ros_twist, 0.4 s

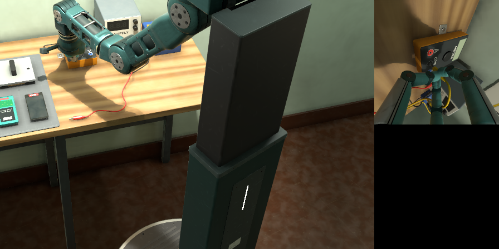R 631 -13 74, 45 -52 -73, 46 -56 69, 0, tips 0 0 143, 10 6 150, -10 6 150. Base. Camera -767 811 1311, 51 -50 -70, -64 -76 8

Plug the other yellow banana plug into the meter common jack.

twist: {linear: {x: 0.000, y: 0.000, z: -0.019}, angular: {x: 0.00, y: 0.00, z: 0.00}}
gripper: {position: 0.020}
thumb: {thumb_x: 0.000, thumb_y: 0.000, thumb_z: 0.000}
index: {index_x: 0.000, index_y: 0.000, index_z: 0.000}
middle: {middle_x: 0.000, middle_y: 0.000, middle_z: 0.000}
cmd_vel: {linear: {x: 0.000, y: 0.000}, angular: {z: 0.000}}
